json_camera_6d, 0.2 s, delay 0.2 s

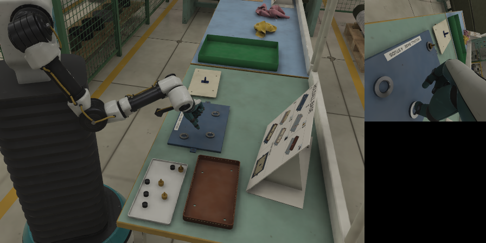R 59 6 1393, 43 72 55, -6 -59 81, 17, tips 15 24 124, 15 69 126, 6 43 74, -9 40 66, -21 39 59. Base. Camera 1687, 3 -81 -58
{"arm": {"position": [0.059, 0.006, 1.393], "rotation": [-0.901, 0.377, 0.213, -0.055, -0.588, 0.807], "gripper": 0.017, "thumb": [0.015, 0.024, 0.124], "index": [0.015, 0.069, 0.126], "middle": [0.006, 0.043, 0.074], "ring": [-0.009, 0.040, 0.066], "little": [-0.021, 0.039, 0.059]}, "base": [0.000, 0.000, 0.000]}

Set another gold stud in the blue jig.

{"arm": {"position": [0.036, 0.065, 1.312], "rotation": [-0.886, 0.243, 0.395, 0.197, -0.574, 0.795], "gripper": 0.017, "thumb": [0.015, 0.024, 0.124], "index": [0.015, 0.069, 0.126], "middle": [0.006, 0.043, 0.074], "ring": [-0.010, 0.040, 0.066], "little": [-0.021, 0.039, 0.060]}, "base": [0.000, 0.000, 0.001]}
